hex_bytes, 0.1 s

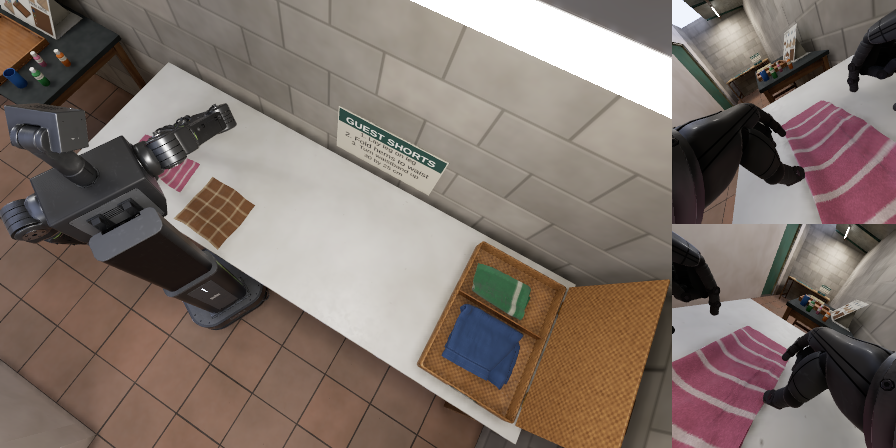R -740 1489 933, -32 93 -16, -88 -23 41, 32, tips 13 9 105, 13 70 105, 5 37 62, -8 34 55, -18 33 50. L -808 1488 810, -4 93 35, 82 23 -53, 32, tips 13 -9 104, 13 -70 106, 5 -36 62, -8 -34 55, -18 -33 50. Base. Camera 1583, 3 94 34, 100 -3 0

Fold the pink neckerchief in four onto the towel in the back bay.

7F581987E85E80881D9B88008008008008008008008008008008008008008008007E57EA87D79F7FB7F09AF800800800800800800800800800800800800800800800800800800
